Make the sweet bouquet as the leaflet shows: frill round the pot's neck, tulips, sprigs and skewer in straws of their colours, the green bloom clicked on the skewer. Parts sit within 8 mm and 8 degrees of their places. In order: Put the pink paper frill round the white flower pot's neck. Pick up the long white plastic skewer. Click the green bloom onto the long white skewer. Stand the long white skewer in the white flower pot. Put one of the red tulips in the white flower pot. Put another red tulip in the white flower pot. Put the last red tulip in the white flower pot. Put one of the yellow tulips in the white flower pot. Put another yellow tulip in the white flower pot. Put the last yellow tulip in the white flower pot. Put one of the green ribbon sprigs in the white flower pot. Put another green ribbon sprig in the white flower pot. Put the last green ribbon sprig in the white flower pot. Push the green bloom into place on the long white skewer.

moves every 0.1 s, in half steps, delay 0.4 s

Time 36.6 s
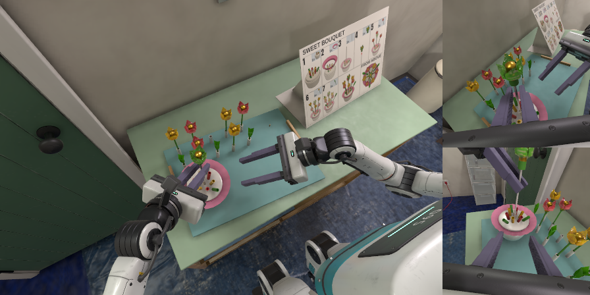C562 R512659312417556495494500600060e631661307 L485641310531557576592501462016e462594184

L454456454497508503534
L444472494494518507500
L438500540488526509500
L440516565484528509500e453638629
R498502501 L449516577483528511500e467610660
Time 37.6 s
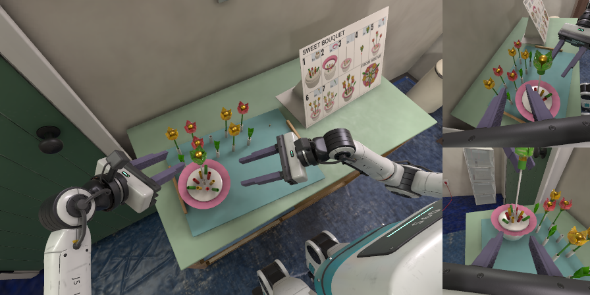C562 R512659312417556495494500600060e631661307 L466634313542568560580503441050e458606202

L524536581489518511500
L526542559495510509500
L522538534
L512526514
hold
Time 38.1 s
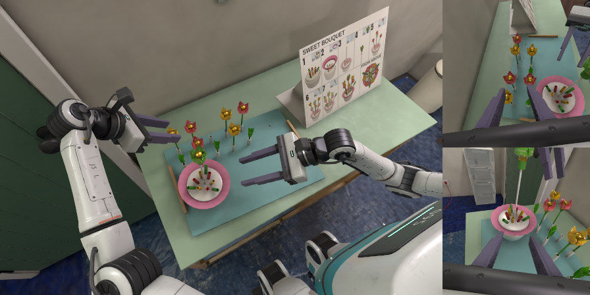C562 R512659312417556496494500600060e631661306 L462638335549578539562501422050e463605247

hold
hold
L505514507497500499500
L512524514
L517528517497500499500
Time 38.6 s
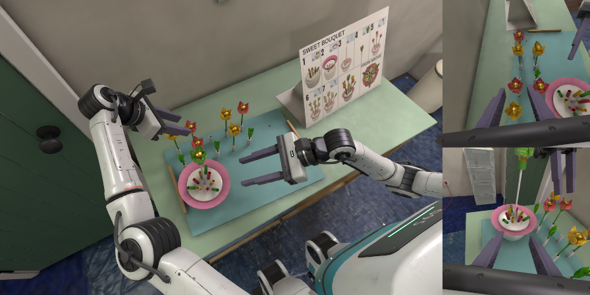C562 R512659312417556495494500600060e631661306 L468647345548581533557500418050e468605257

L518530512
L517528510
L514524509
L509514505
hold
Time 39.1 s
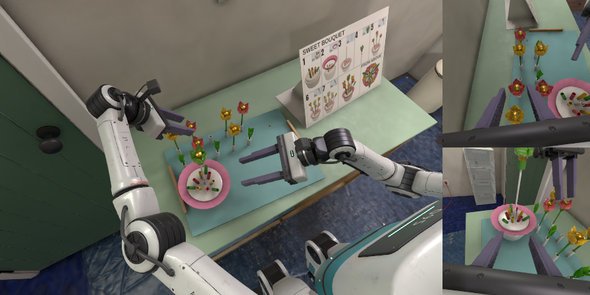C562 R512659312417556495494500600060e631661306 L470650348548581532557499418050e470606259

hold
L500498500500500500481
hold
hold
hold
L500496500
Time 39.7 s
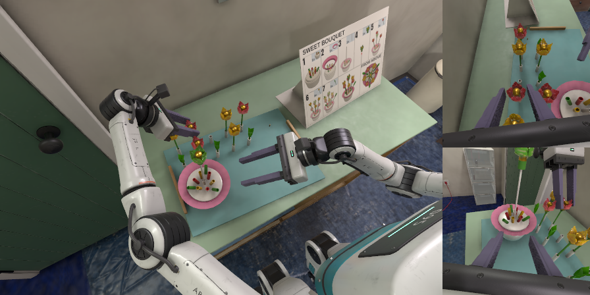C562 R512659312417556495494500600060e631661306 L473656350548582532557498418050e471608260

L500478500
L500454500500500500493
L497422499500498500504
L496414495500494500500
L490432480498484494500
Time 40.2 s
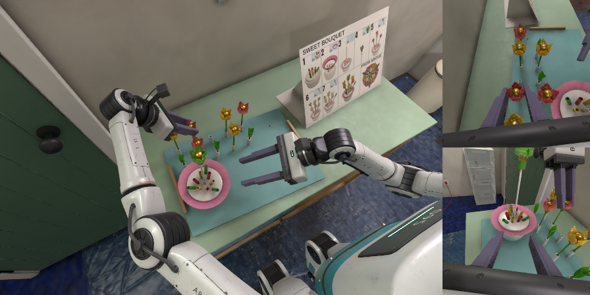C562 R512659312417556495494500600060e631661306 L473656350548582532557498418037e471608260

L485458467494474491500
L481474463494468490500
L481478463494468490500
L483478462494468490500
L483478462494468491500
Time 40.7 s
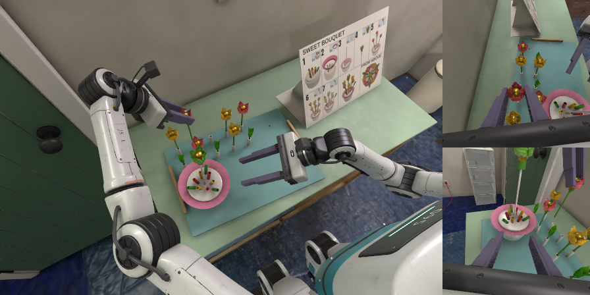C562 R512659312417556495494500600060e631661306 L471637347547581535564496423037e468602258

L481480463496468491500
L481480463494468490500
L481480463494468490500
L479480463494468491500
L479480463494468491500
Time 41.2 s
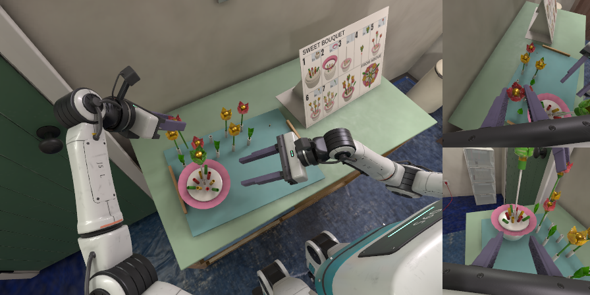C562 R512659312417556495494500600060e631661306 L466630336541580545584487448037e460604241

L481478463494468490500
L482480460494468490500
L485486457494468491500
L505502453495476493500
L525518449498484494500
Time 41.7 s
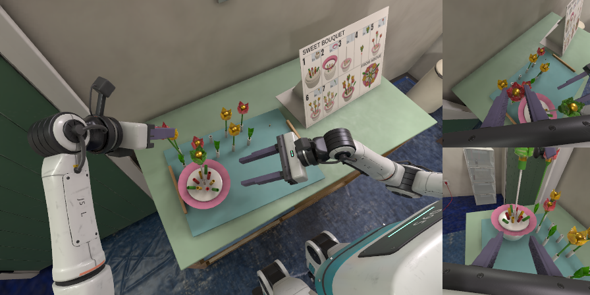C562 R512659312417556495494500600060e631661306 L460625326532579553595476478037e457603226

L533524459499492496500
L529522471
L516514487
hold
hold
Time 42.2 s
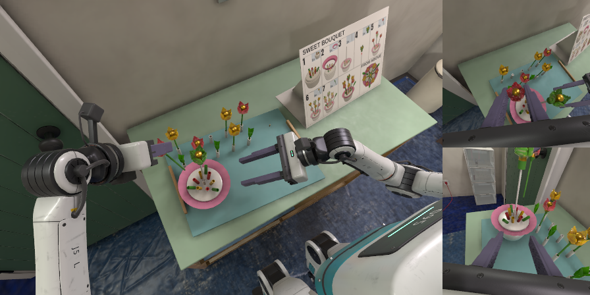C562 R512659312417556495494500600060e631661306 L461624314524579556595470500037e456601209

L500500500
L502502499
L504512499
L506522500
L506524500
L508522499
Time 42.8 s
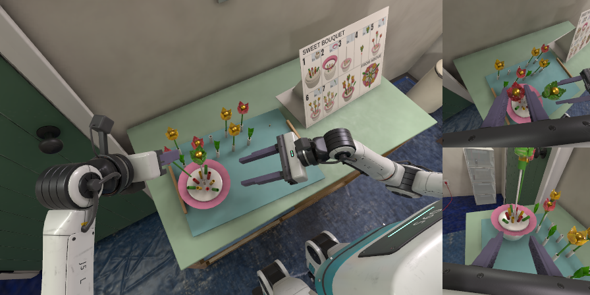C562 R512659312417556495494500600060e631661306 L465627311525579556595469501037e457601203

L508522499
L508524499
L508526499
L508524499
L504516499
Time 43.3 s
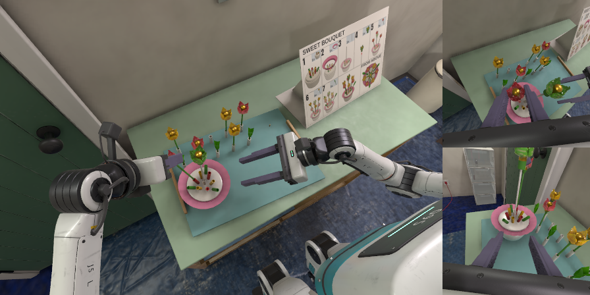C562 R512659312417556495494500600060e631661306 L467633310525579556595469501037e457601201

hold
hold
L502500499500500500511
hold
L500500500
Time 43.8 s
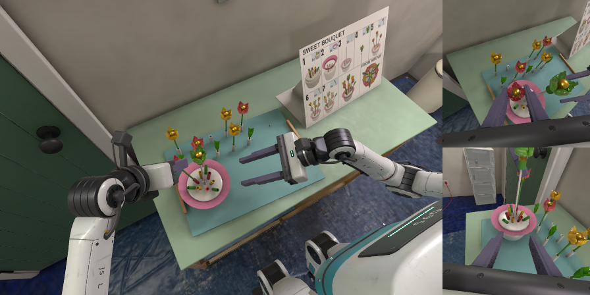C562 R512659312417556495494500600060e631661306 L468639310525579556595469501036e458602199

hold
hold
hold
R498500501500500500490 L499496498
R487496510499504498500 L495480487
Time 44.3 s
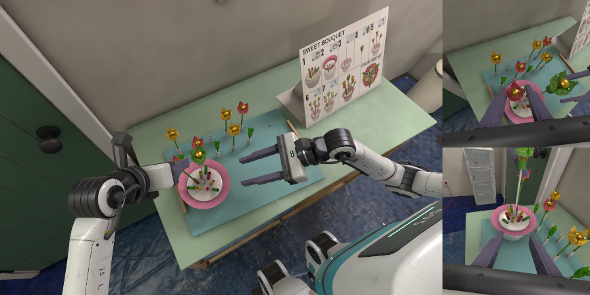C562 R512659312417556495494500600060e631661306 L468639310525579556595469501048e458602199

R471490520500508494500 L487464473501502502513
R455486533501512491500 L481470463508510503500
R442482543500514489500 L477488458514520503500
R433478548499516487500 L476508462517528504500
R432478551499518487500 L479524470519532505500
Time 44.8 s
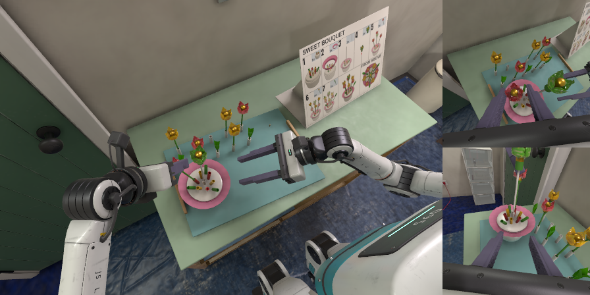C562 R510658314418557497496501600058e629660307 L468636308525579556595469501047e458601198

R435478548499518487500e425442528 L481532473519532505500
R440480544500516489500e439430542 L483530473519532505500
R454484536501512491500e457436539 L483530473519532505500
R471488525500508494500e474452528 L483530473520532507500
R486494512e489476515 L484530470520532507500
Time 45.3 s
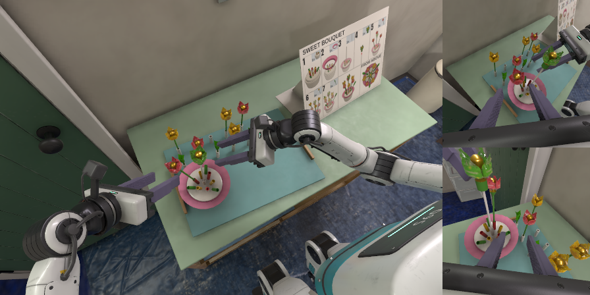C562 R495654325424565506509501600050e608651312 L462636299534573560594474478060e461594187

Re500494504 L484530470519532505500
L484532470519532505500
L483530473519530505500
L487524477515524505500
L491516484510518504500
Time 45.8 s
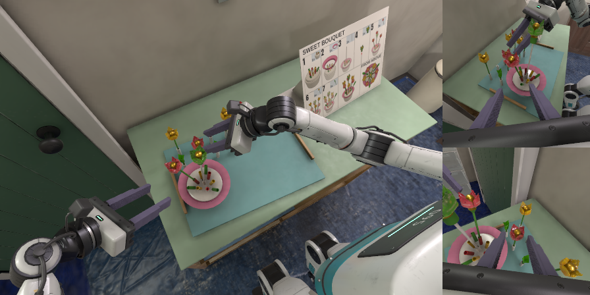C562 R484650332431571513519500598050e597636320 L457644291549563561584486447060e462594185

L496508491
hold
hold
R489510504e497490508 L498500501500500500500
R479520506499502498500e495478515
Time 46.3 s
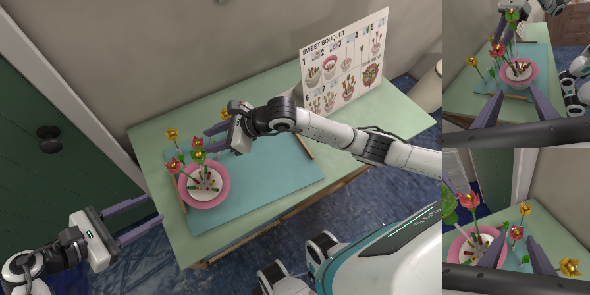C562 R484650333430571513519500598050e598636320 L453651284561556556567500426060e460600190

R474524506e493476514
R474524504498500501500e491480510
R475524503e491486504
R480520504e492488501 L500500500
R490510502e496492501
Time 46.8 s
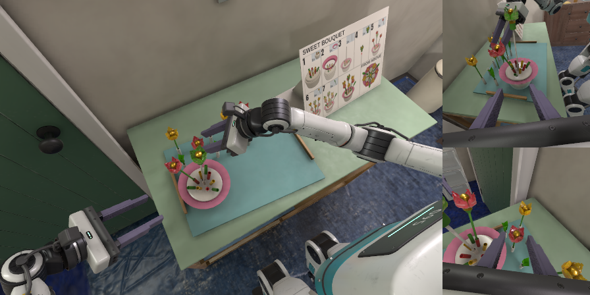C562 R481652333431571513519500598050e597634322 L453651284561556556567500426060e460601190

R498504501
hold
R500500500500500500481
R500500500
hold
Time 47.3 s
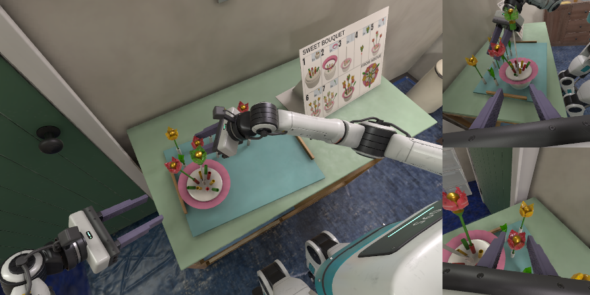C562 R476658334431571513519501598050e595630323 L453651284561556556567500426060e460600190

hold
hold
hold
R500496500500500500493
R500476500500500500504
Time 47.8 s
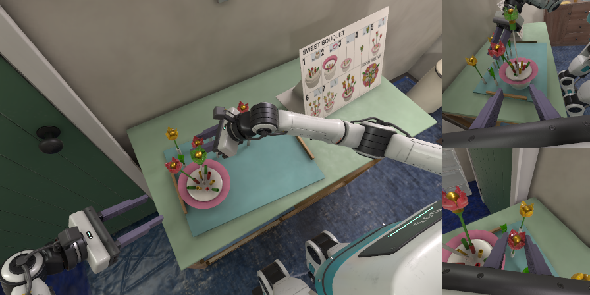C562 R476658334431571513519501598037e595630323 L453651284561556556567500426060e460600190

R501448502
R505422502500502500500
R515408505496506501500
R539426510489516504500
R556454510481524507500
R555468497480530508500
R545468482480530508500
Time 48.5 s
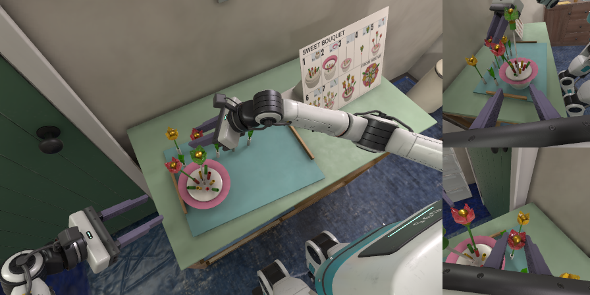C562 R476647335431571513520501598036e594625325 L453651284561556556567500426060e460600190

R533470463480530508500
R521472451480530508500
R509486451485522506500e489498494
R500500463491514504500e496488506
R500504483e500492506
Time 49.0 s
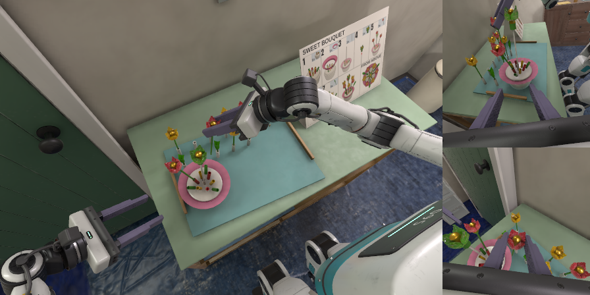C562 R490632334429568519543520588036e600627329 L453651284561556556567500426060e460600190

R500502494
hold
hold
R497512497499500498500
R495524493
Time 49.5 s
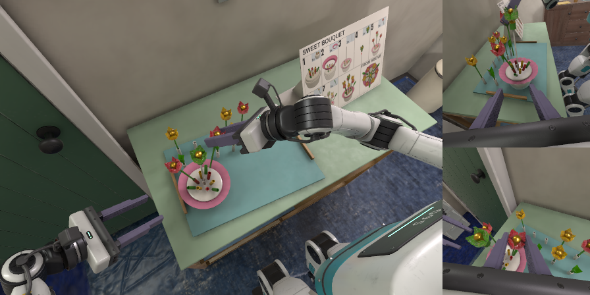C562 R492629324429567523554531578036e598627328 L453651284561556556567500426060e460601190

R495526493
R498522494
R498522494
R495524493
R495526493e508502503
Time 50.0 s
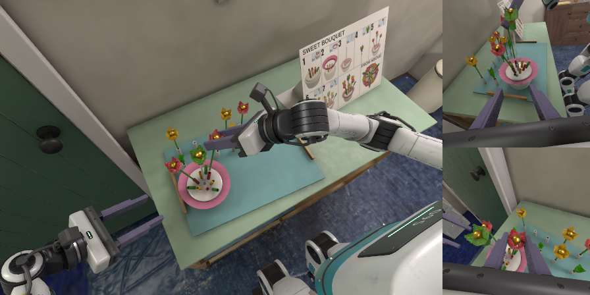C562 R491632323430568522554530578036e598628327 L453651284561556556567500426060e460601190

R494526491e509494512
R498516494e506494510
hold
R500500500
hold
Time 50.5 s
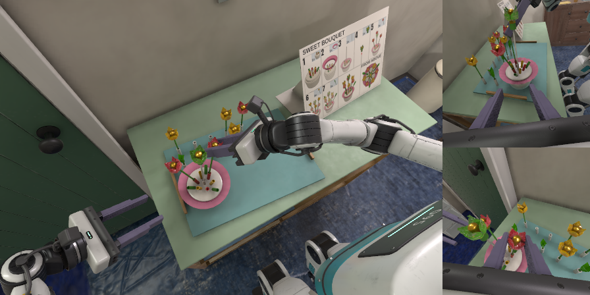C562 R490639321430567523554530578036e599630326 L453651284561556556567500426060e460600190

R500500500500500500510
hold
hold
hold
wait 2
R502498499
